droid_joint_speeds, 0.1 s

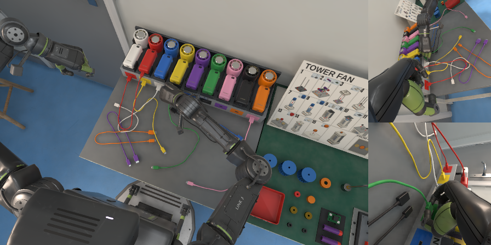R joints 70 20 -79 90 56 -46 -34, 562 55 29, 61 0 -79, -5 100 -4, 5, tips 20 33 107, 18 60 109, 6 45 63, -10 43 56, -21 42 50. L joints 120 72 -104 92 129 -82 -53, 431 337 222, 0 -1 -100, -28 96 -1, 26, tips 16 -19 106, 16 -75 107, 6 -44 74, -10 -40 66, -21 -39 59. Torso joints 331. Base. Camera 167 -133 951, 30 10 -95, 35 -94 1

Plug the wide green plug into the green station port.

[-0.01, 0.02, 0.01, -0.02, 0.07, 0.05, -0.07, 1.00, 0.000, 0.000, 0.000, 0.000, 0.000, 0.000, 0.000, 0.000, 0.000, 0.000, 0.000, 0.000, 0.000, 0.000, 0.000, 0.00, 0.00, 0.00, 0.00, 0.00, 0.00, 0.00, 0.73, 0.000, 0.000, 0.000, 0.000, 0.000, 0.000, 0.000, 0.000, 0.000, 0.000, 0.000, 0.000, 0.000, 0.000, 0.000, 0.000, 0.000, 0.000, 0.00]
